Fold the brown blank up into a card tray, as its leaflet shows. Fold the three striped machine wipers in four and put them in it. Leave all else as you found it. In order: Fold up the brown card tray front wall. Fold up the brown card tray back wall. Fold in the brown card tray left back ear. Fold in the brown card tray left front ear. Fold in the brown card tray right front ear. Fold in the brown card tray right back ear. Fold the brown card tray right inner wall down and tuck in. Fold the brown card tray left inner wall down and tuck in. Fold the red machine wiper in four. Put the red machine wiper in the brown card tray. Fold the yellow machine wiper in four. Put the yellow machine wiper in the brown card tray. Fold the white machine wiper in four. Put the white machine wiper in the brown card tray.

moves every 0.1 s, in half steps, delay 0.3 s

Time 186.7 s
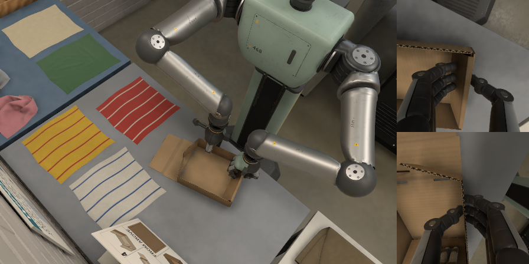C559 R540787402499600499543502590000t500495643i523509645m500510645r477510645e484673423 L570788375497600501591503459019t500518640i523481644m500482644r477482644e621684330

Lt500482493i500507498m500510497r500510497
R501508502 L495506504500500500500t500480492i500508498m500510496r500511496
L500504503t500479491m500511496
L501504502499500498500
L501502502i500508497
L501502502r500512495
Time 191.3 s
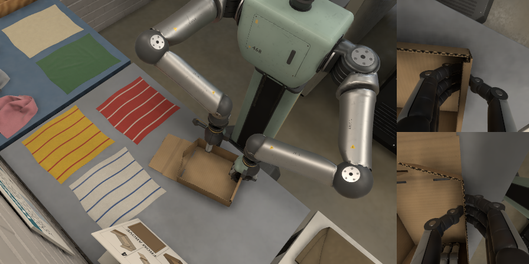C559 R540788403499600499542502591000t500495643i523510645m500510645r477510645e484673423 L571793374498600500591502458004t500512642i523491644m500491644r477490644e621687331

L498504504
L498506504e491496502
L498508504e491498502
R501510502 Le497508502
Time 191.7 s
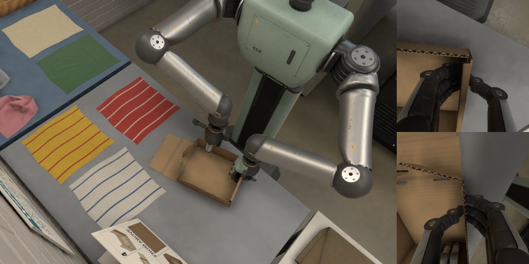C559 R540787402499600499543502590000t500495643i523510645m500510645r477510645e484673423 L571793374498600500591502458004t500512642i523491644m500491645r477490645e621687331

L498510504
L498512504
L498512504
hold
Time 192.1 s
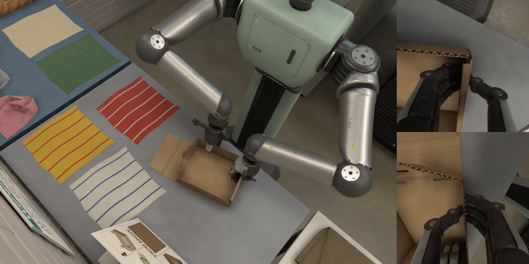C559 R540788403499600499543502590000t500495643i523510645m500510645r477510645e484673423 L571793374498600500591502458004t500512642i523491644m500491645r477490645e621687331

hold
R500502500t500510495i500493498m500494498r500494498
R500504500t500499500i500499500m500499500r500499500
R500506500i500501500m500501500r500501500
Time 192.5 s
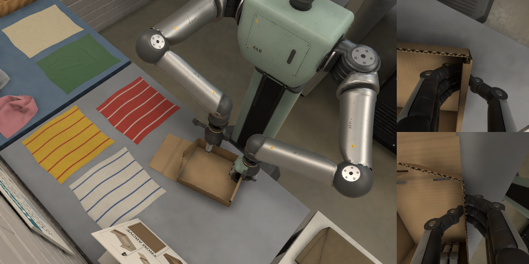C559 R540787403498600499543502590000t500495643i523510645m500510645r477510645e484673423 L571794374498600500591502458004t500512642i523491644m500491645r477490645e621687331

R500506500
Rt500500499i500501500m500501500r500501500
Rt500499500i500501500m500501500r500501500
Rt500495500i500505500m500505500r500505500
Rt500486501i500510500m500510500r500510500
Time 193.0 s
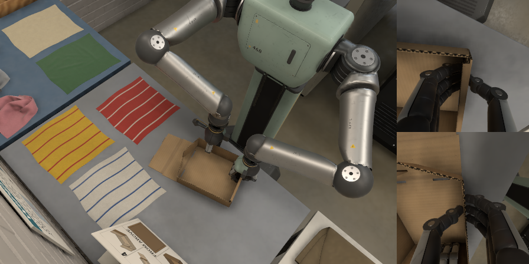C559 R540788402499600499542502591001t500493644i523512646m500511646r477511646e484674423 L571794374498600500591502458004t500512642i523491644m500491645r477490645e621687331

Ri500508500r500508500
Ri500504501m500505501r500505501
R500496503t500496501m500500501r500500501
R500474503i500499501
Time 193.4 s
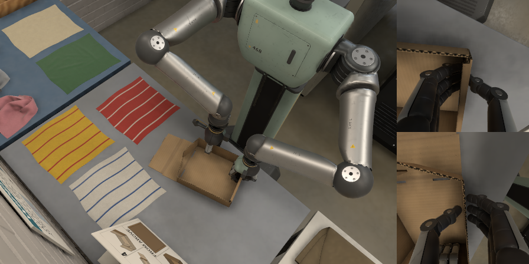C559 R540788402499600499542502591014t500486644i523518646m500518646r477517646e484674423 L571794374498600500591502458004t500512642i523491644m500491645r477490645e621687331

R498452501i500499500
R498444501
R498448501
R498458494500500497500
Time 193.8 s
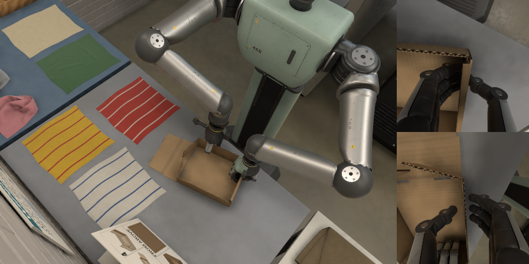C559 R540786402499600498542502591023t500480645i523520647m500520647r477520647e484672424 L571794374498600501591502458004t500512642i523491644m500491645r477490645e621687331

R496466482498500494500
R494474457497500490500
R491480433496500488500
R494486421496500488500e498496501
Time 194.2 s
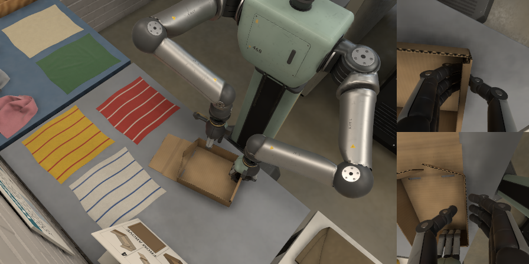C559 R540774401500600498542502591022t500480645i523519647m500519647r477519647e482665426 L571794374498600500591502458004t500512642i523491644m500491645r477490645e621687331

R499490417496500485500e503502495
R502494418499500483500e508510491
R505498422500498480500e505518491
R509498424498498478500e510520487
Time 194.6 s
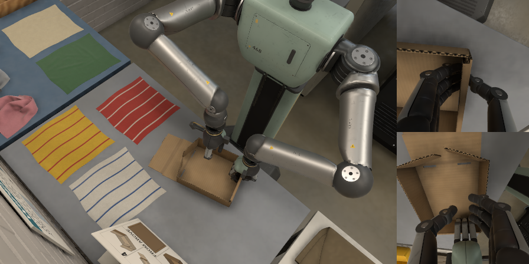C559 R539770386508600495543500590022t500480645i523519647m500519647r477519647e481663428 L571794374498600500591502458004t500512642i523491644m500491645r477490645e621687331

R514498423500498477500
R521502433501498479500
R529500439500498480500
R536502454499498486500
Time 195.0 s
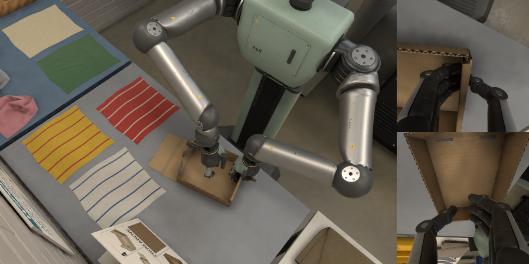C559 R541770369524597496541494591022t500480645i523519647m500519647r477519647e483665425 L571794374498600500591502458004t500512642i523491644m500491645r477490645e621687331

R542504462498498491500
R547510469
R547514473
R547516479
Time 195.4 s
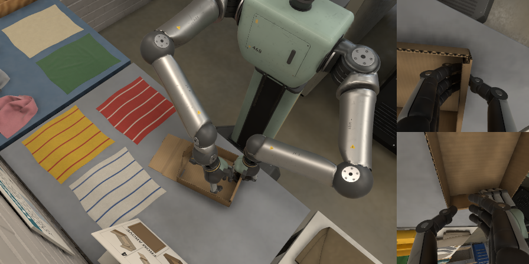C559 R548771357536593497539488592022t500480645i523519647m500519647r477519647e488671420 L571794374498600501591502458004t500512642i523491644m500491645r477490645e621687331

R542516485
R522508493
R507502499
hold
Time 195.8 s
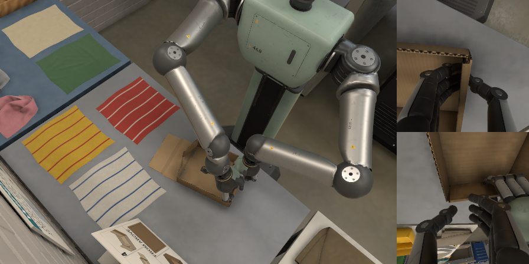C559 R558774351536593497538488592022t500480645i523519647m500519647r477519647e497675413 L571794374498600501591502458004t500512642i523491644m500491645r477490645e621687331

hold
R500502503t500504500i500496500m500496500r500496500
R500506503t500505500i500495500m500495500r500495500
R498510501t500505500i500495500m500495500r500494500
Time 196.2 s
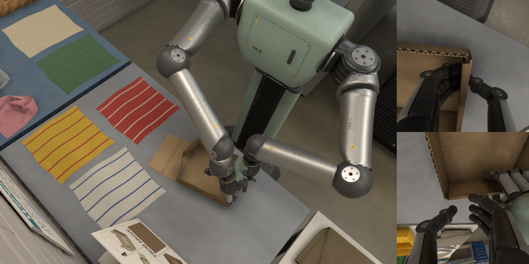C559 R560775350536593497538488592022t500480645i523519647m500519647r477519647e500676412 L571794374498600500591502458004t500512642i523491644m500491645r477490645e621687331

R498510501t500505500i500495500m500495500r500494500
R500510503t500505500i500495500m500495500r500495500
R500510503t500503499i500498499m500498499r500498499
R500510503t500512495i500494497m500494497r500494497
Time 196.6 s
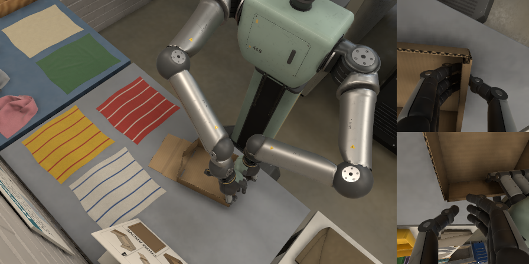C559 R560776350536593497538488592014t500484645i523515647m500515647r477515647e500677412 L571794374498600501591502458004t500512642i523491644m500491645r477490645e621687331

R500510503t500501500i500499500m500499500r500499500
R500512503t500507497i500496499m500496499r500496499
R498512501t500510495i500494498m500494498r500494498
R498512501t500513494i500492497m500492497r500492497
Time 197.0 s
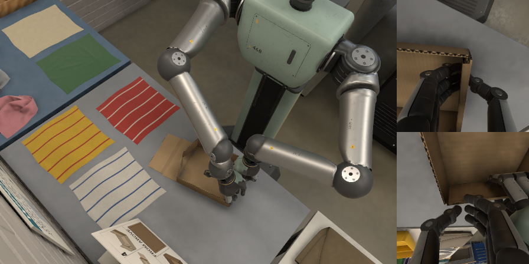C559 R560779350536593497538488592001t500491643i523510645m500510645r477509645e501678412 L571794374498600501591502458004t500512642i523491644m500491645r477490645e621687331

R498514504t500509496i500495498m500494498r500495498
R498514507t500502500i500501501m500497500r500501501
Rt500499501
Rt500498502i500502502m500497500r500504502
